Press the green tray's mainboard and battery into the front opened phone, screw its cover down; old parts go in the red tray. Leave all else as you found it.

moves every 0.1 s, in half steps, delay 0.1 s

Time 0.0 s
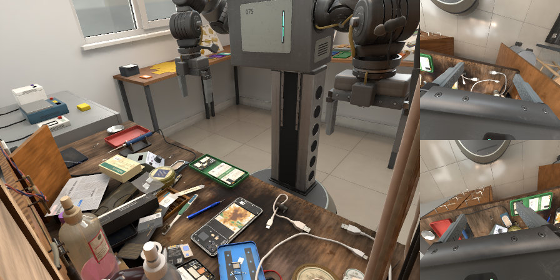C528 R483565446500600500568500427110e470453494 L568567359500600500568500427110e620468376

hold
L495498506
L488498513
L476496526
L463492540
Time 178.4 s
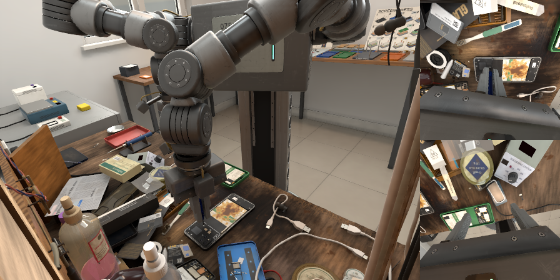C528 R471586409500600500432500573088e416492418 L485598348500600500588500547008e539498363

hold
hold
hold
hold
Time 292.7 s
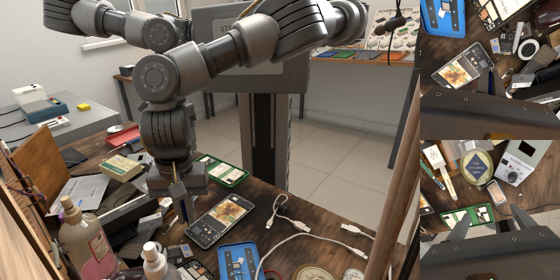C528 R471586409500600500432500573088e416493419 L477598347500600500400500505008e533511366

L501504499500454500500e503500497
L500504500500406500500e503500497
L500504500500384500500e501500499
L500504500500382500500e500504500
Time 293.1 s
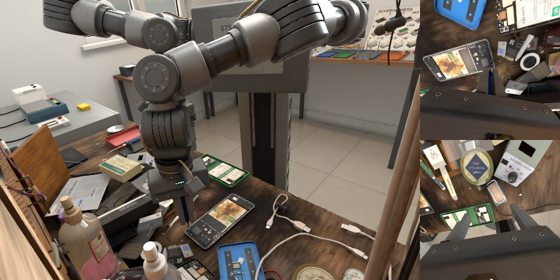C528 R471586409500600500432500573088e416492419 L477598347500600500407500464008e533511366

L501504499500380500500e500504500
L501504499501380499500e497506500
L501504499501380499500e497506500
L500504500500380500500e500502500
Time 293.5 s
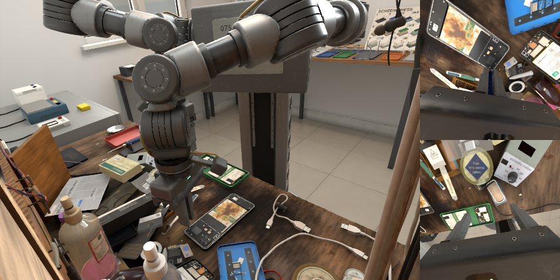C528 R471586409500600500432500573088e416492419 L477598347500600500464500407008e533511366

L501504501500380500500e504500498
L501504501500380500500e500502500
L501504499500380500500e503500497
L501504499500386500500
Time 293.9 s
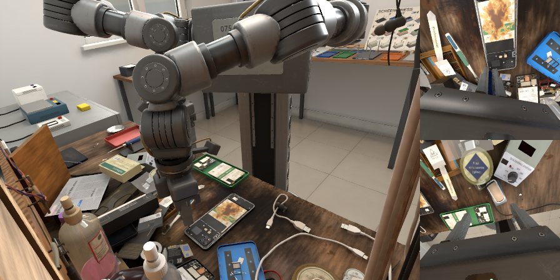C528 R471586409500600500432500573088e416493419 L477598347500600500546500411008e533511366

L501504499500428500500
hold
hold
L500504500500500500500
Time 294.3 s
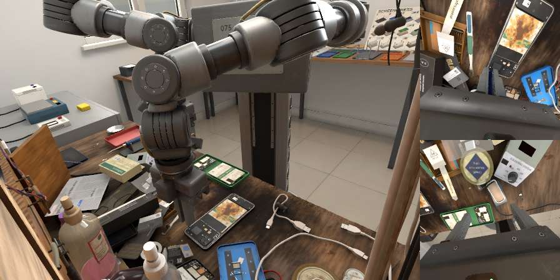C528 R471586409500600500432500573088e416492419 L477598347500600500579500438008e533512365

hold
L500500500
L500498500500508500500
L501498499500546500500
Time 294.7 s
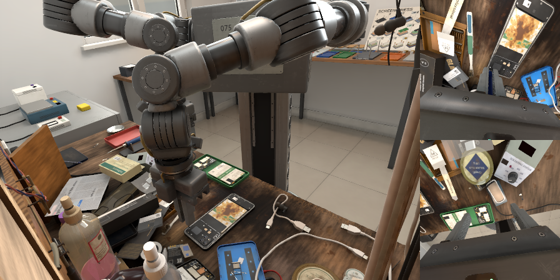C528 R471586409500600500432500573088e416493419 L477598347500600500579500438008e533512365

L501496499500590500500e497472506
L500496500500612500500
L500498503500616500500
L500500500500618500500
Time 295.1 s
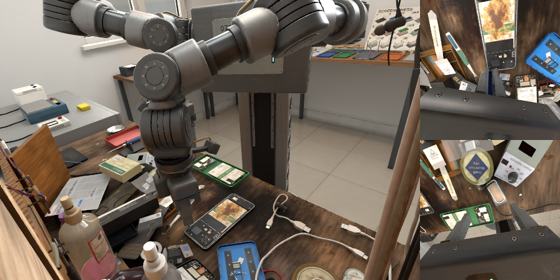C528 R471586409500600500432500573088e416492419 L477597347500600500528500404008e533508366

L500500500500620500500
L500500500500618500500e496492504
L500498500500616500500e500500500
L501500499500616500500e501502499
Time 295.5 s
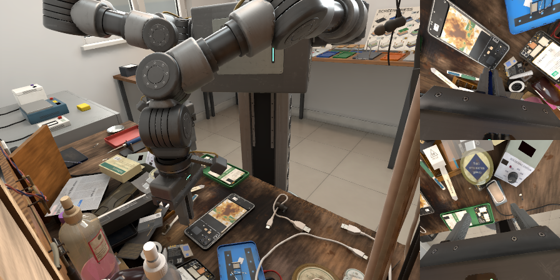C528 R471586409500600500432500573088e416492419 L477597347501600500438500422008e532505367

L500500500500618500500e500500500
L500500500500620500500e501502499
L499500501500620500500e500500500
L500500500500618500500e500500500
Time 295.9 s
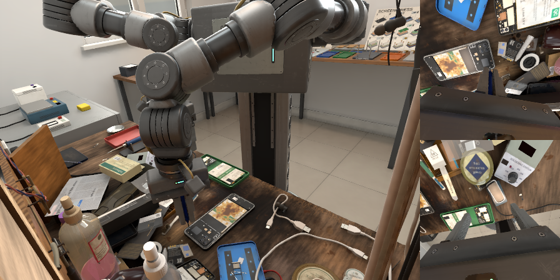C528 R471586409500600500432500573088e416492419 L477598347500600500401500484008e532505367

L500500500500618500500e504496498
L501500501500618500500e501500499
L501498501500620500500e503500497
L501500501500620500500e503502497
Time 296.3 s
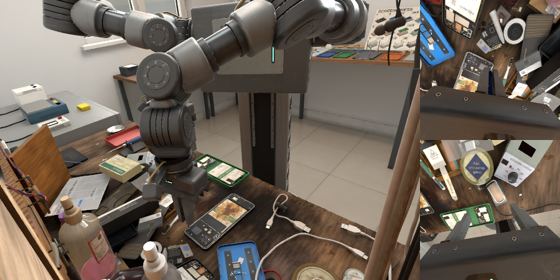C528 R471586409500600500432500573088e416492419 L477598347500600499422501563008e532504367

L500500500500618500500e501502499
L500500500500618500500e500500500
L500500500500618500500
L500500500500620500500e503494500
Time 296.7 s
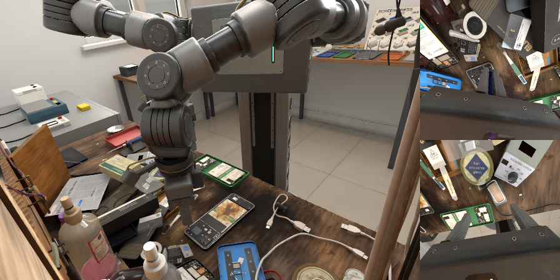C528 R471586409500600500432500573088e416492419 L477598347500600499506501600008e533504367

L500498500500618500500e501502499
L500498500500618500500e503504497
L500500500500612500500
L500504500500572500500
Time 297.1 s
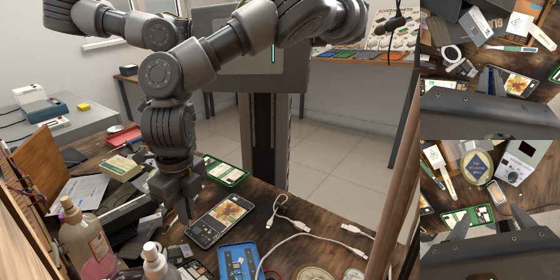C528 R471586409500600500432500573088e416493419 L477598347499600500577501563008e533503367

L500504500500528500500
hold
hold
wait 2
L500504500
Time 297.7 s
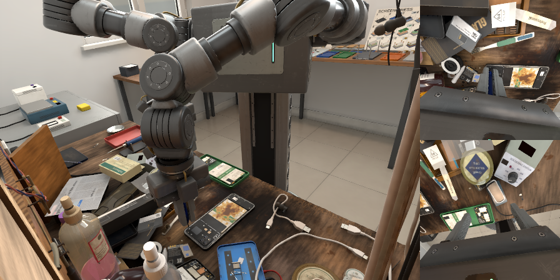C528 R471586409500600500432500573088e416493419 L477598347499600500585501553008e533503367

hold
hold
L500504500501492499500
L501504499501484499500
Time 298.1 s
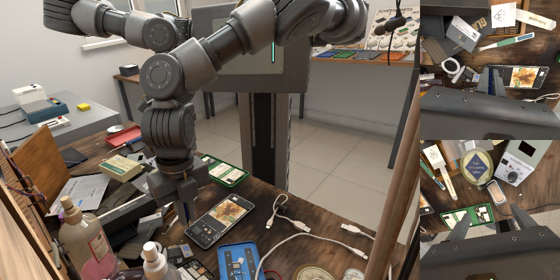C528 R471586409500600500432500573088e416493419 L477598347499600500585501553008e533503367

L501506501500478500500
L501506501500472500500
L500506500500442500500
L500506500500410500500
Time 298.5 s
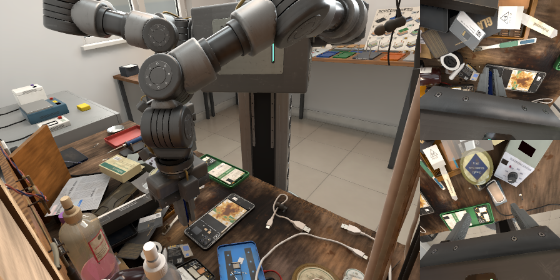C528 R471586409500600500432500573088e416493419 L477598347499600500576501565008e533504367

L500506500500390500500
L500506500500386500500
L501506499501386501500
L501506499501388501500e503522494
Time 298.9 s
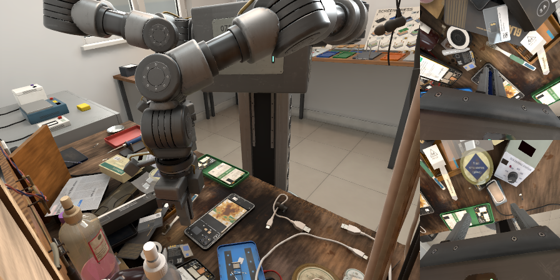C528 R471586409500600500432500573088e416493419 L477598347500600499507501600008e534510365

L500506500500388500500e503506497
L500506500500388500500e499502501
L500506500500386500500e499504501
L500506500501388499500e494506503
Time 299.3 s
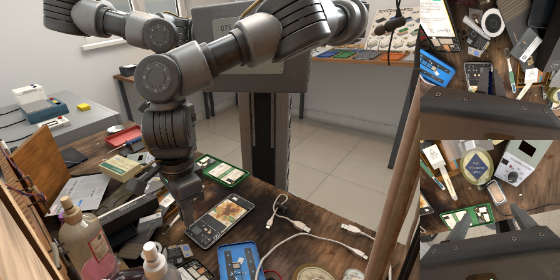C528 R471586409500600500432500573088e416492419 L477598347499600499435500576008e534511365

L500506500501386499500e493506505
L500506500500394500500e500500500
L500506500500432500500
hold
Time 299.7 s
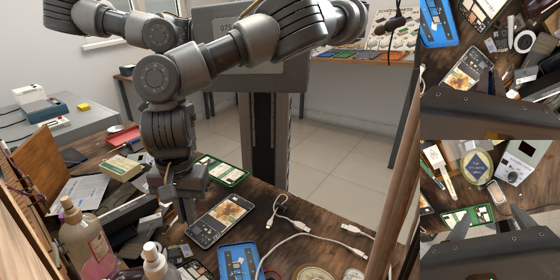C528 R471586409500600500432500573088e416493419 L477598347500600500401500517008e533511365

L500504500500494500500
hold
hold
L500506500500452500500e500504500
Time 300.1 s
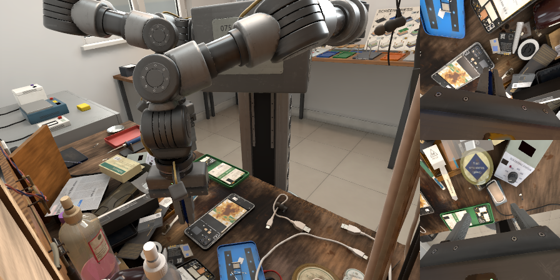C528 R471586409500600500432500573088e416493419 L477598347500600499400500506008e533511365

L500506500500406500500e500504500
L500506500501382499500e496506502
L501506499501382499500e497506500
L501506499500380500500e501502499
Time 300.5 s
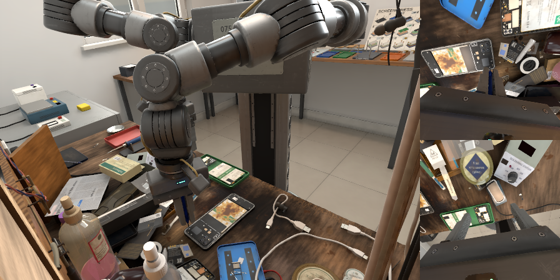C528 R471586409500600500432500573088e416492419 L477598347500600499410500455008e533511366

L501506501500380500500e500504500
L500506500500380500500e501504499
L500506500501378499500e499506499
L500506500500380500500e501502499
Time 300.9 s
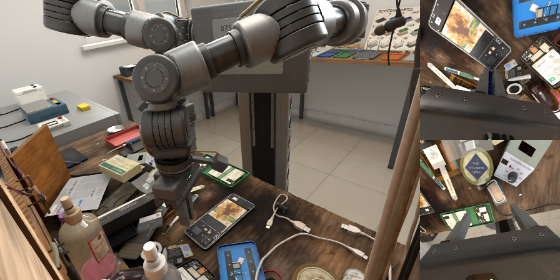C528 R471586409500600500432500573088e416493419 L477598347500600500474500403008e533511366

L500506500500378500500e501502499
L501506501501380501500e504506496
L500506500501390501500
L501506499501428501500
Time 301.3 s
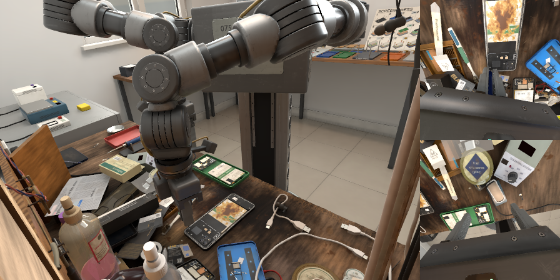C528 R471586409500600500432500573088e416492419 L477598347500600500555500417008e533511365

L500506500500470500500
L500506500501492499500
Le496494504
hold
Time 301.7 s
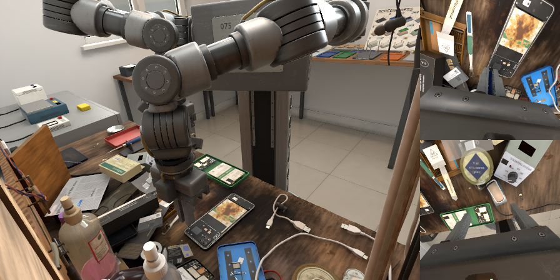C528 R471586409500600500432500573088e416492418 L477598347500600500579500438008e533513365

hold
L501506501500500500500
hold
hold
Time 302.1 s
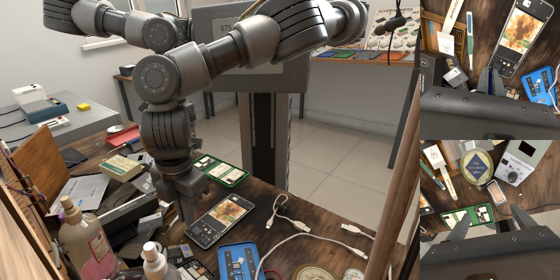C528 R471586409500600500432500573088e416492419 L477598347500600500579500438008e533511365

L500502500
L503500500
L507500501
L511498502
L509496502
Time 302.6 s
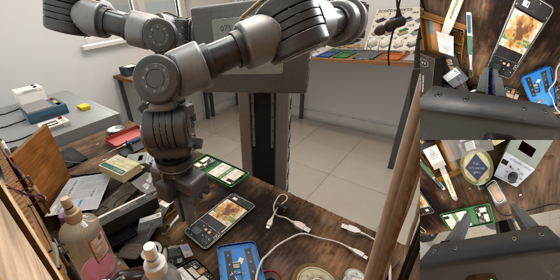C528 R471586409500600500432500573088e416493419 L478598347500600500579500438008e534511365

L504494501500508500500
L501496499500546500500
L500498497500588500500
L500498497500612500500
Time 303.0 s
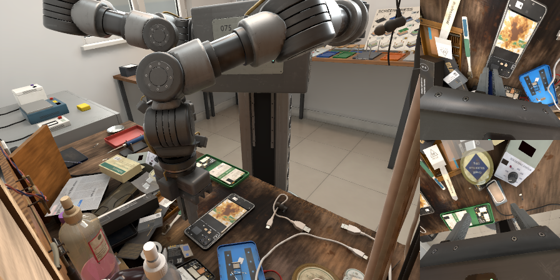C528 R471586409500600500432500573088e416492419 L479597347500600501564500423008e535509364

L500498497500616500500
L501500499500618500500
L500500497500618500500
L500500497500616500500e497486506
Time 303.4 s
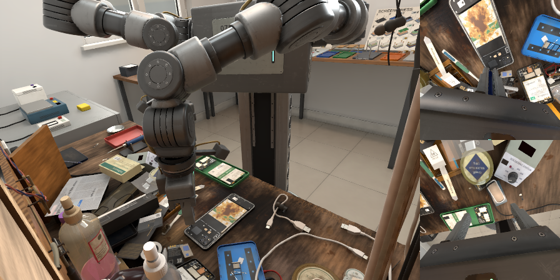C528 R471586409500600500432500573088e416492419 L479597347501600500497500400008e534505366

L501498496500616500500e500500500
L500500497500616500500
L500500497500616500500e500500500
L500500497500618500500e500500500
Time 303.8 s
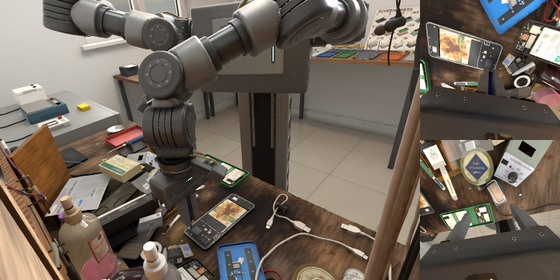C528 R471586409500600500432500573088e416492419 L479597346501600500424501435008e533504366

L501500496500618500500e503504497
L500500497500618500500e501502499
L500500497500618500500e500500500
L500498497500618500500e501500499
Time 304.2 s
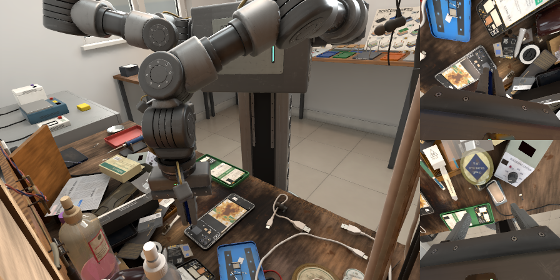C528 R471586409500600500432500573088e416493419 L479597345501600500401501513008e534504366

L500500497500616500500e503504497
L500500497500616500500
L498500496500616500500e500502500
L500498497500618500500
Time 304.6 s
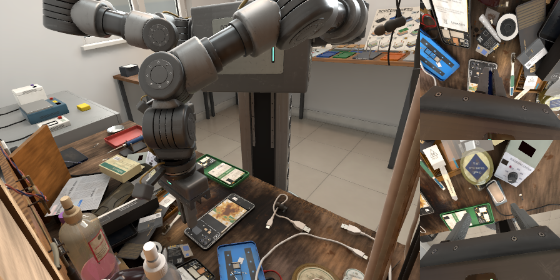C528 R471586409500600500432500573088e416493419 L479597344500600499452501588008e534504366

L501500496501618501500e503502497
L501500496500618500500e503504497
L501500496500618500500e497506500
L500500497500616500500e500502500
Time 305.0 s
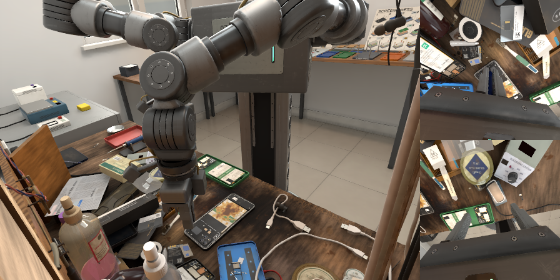C528 R471586409500600500432500573088e416493419 L479597344499600500523500597008e534504366

L500498497500610500500
L499500499500572500500e497498503
L500498500500528500500
L500500500
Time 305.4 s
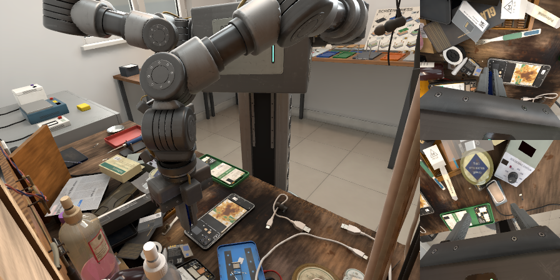C528 R471586409500600500432500573088e416493419 L479597343500600500581500558008e533503367

hold
hold
hold
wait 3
L500504500
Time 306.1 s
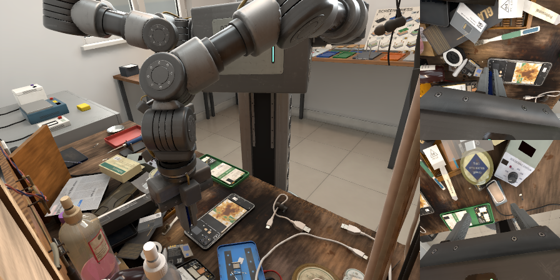C528 R471586409500600500432500573088e416493419 L479597343499600500582500557008e534504366

L500508500
L500508500
L501506501
hold
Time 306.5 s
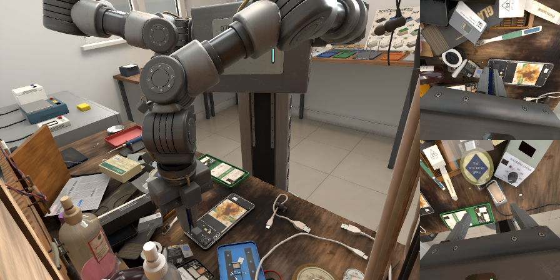C528 R471586409500600500432500573088e416493419 L479598343499600500582500557008e533505366

hold
L500504500
hold
hold
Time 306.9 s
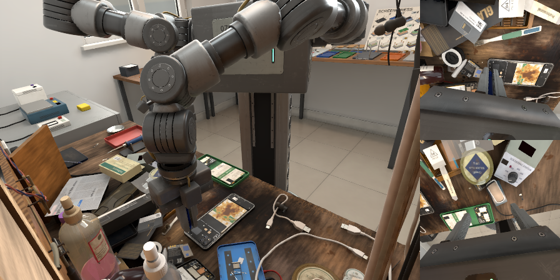C528 R471586409500600500432500573088e416493419 L479598343499600500582500557008e533505366

L500504500500492500500
L500506500500484500500
L500506500500480500500
L500506500500470500500
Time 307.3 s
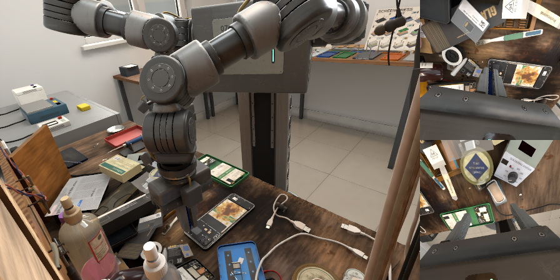C528 R471586409500600500432500573088e416493419 L479598343499600500578500563008e533505366

L500506500500436500500
L500506500500400500500
L500506500501378501500
L500506500501374501500
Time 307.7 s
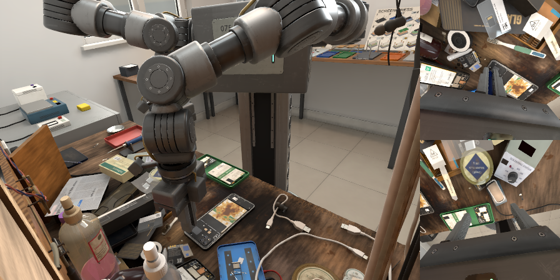C528 R471586409500600500432500573088e416493419 L479598343500600499537501593008e534508366

L500506500500374500500e503522494
L500508500500374500500e499512499
L500508500500374500500e500502500
L500506500500374500500e497500503
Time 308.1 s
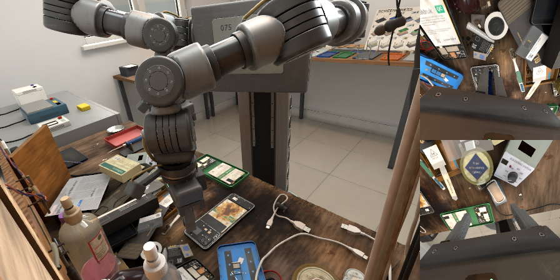C528 R471586409500600500432500573088e416492419 L479598343500600499450500587008e534512365

L500506500500374500500e499504501
L500508500501374499500e496504502
L500508500500374500500e497508500
L500506500500372500500e497506500
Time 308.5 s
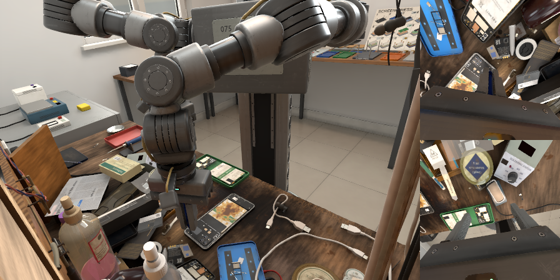C528 R471586409500600500432500573088e416493419 L479598343500600500401500517008e534511365

L500508500500372500500e499504499
L500508500503374500500e497502503
L500506500500372500500e499504501
L500506500500372500500e500506500
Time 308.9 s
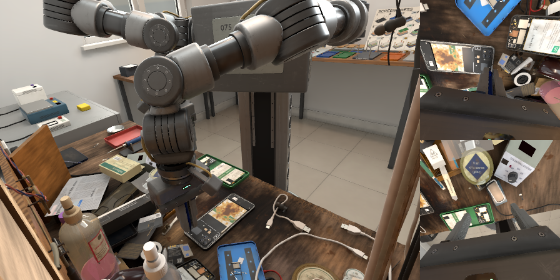C528 R471586409500600500432500573088e416493419 L479598343500600500425500434008e533511365

L500508500500374500500e501502499
L500508500501372501500e500504500
L500508500501372501500e501504499
L500508500503374500500e501506496
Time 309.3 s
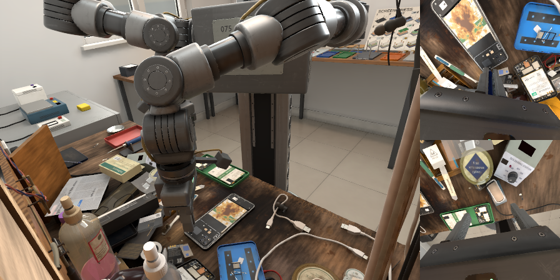C528 R471586409500600500432500573088e416493419 L479598343500600500505500400008e533511365

L500508500501374499500e499506499
L500508500500382500500e500512500
L501508501500422500500
hold
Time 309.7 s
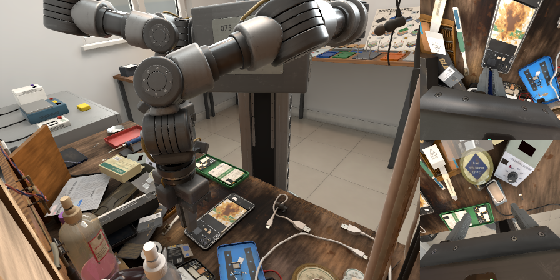C528 R471586409500600500432500573088e416493419 L479598343500600500578500437008e533512365

hold
L500508500501498499500
hold
hold
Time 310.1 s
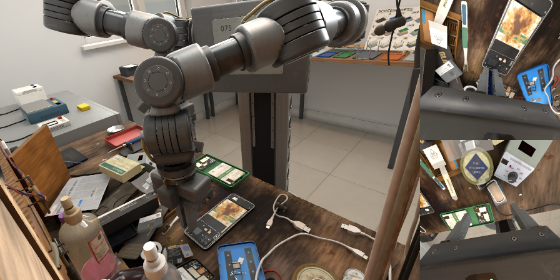C528 R471586409500600500432500573088e416493419 L479598343500600500582500442008e533513365

hold
hold
hold
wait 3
L501502501
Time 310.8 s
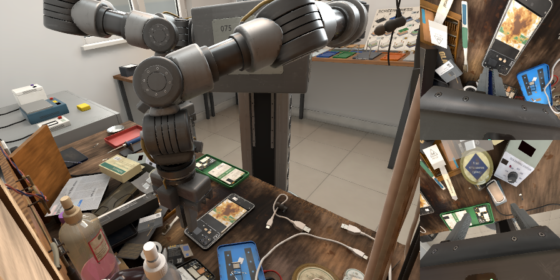C528 R471586409500600500432500573088e416493419 L479598343500600500582500442008e533513365

L501498501500508500500
L500498500500546500500
L501498499500590500500
L500498500500614500500
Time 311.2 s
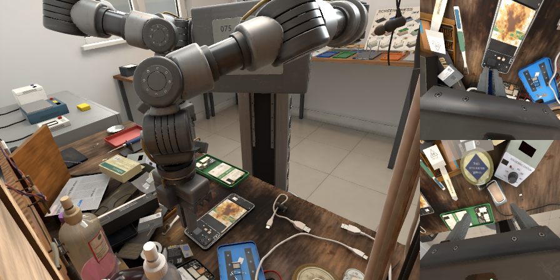C528 R471586409500600500432500573088e416493419 L479598343500600500567500426008e533512365

L500498500500618500500
L500498500500616500500
L500500500500618500500
L500500500500618500500e501488501
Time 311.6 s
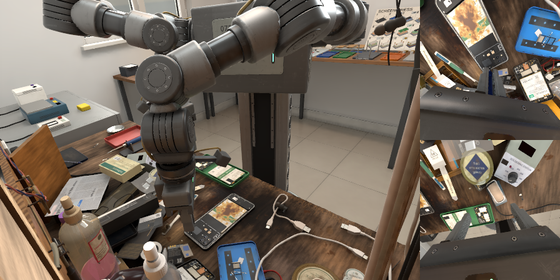C528 R471586409500600500432500573088e416493419 L479598343501600500490500400008e533507366

L500500503500618500500e500496500
L500500500500618500500e501500499
L500500500500618500500e500500500
L500500500500620500500e500500500
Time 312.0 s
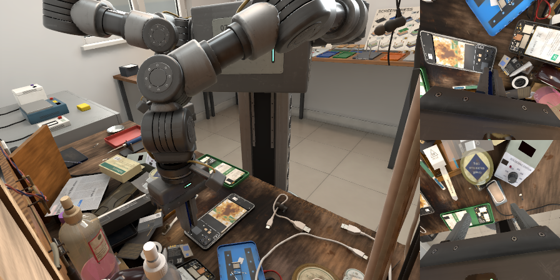C528 R471586409500600500432500573088e416493419 L479598343500600500413500450008e533506366

L500498500500618500500e500500500
L501498499500616500500
L500500500500618500500e500498500
L500500500500620500500e503502497
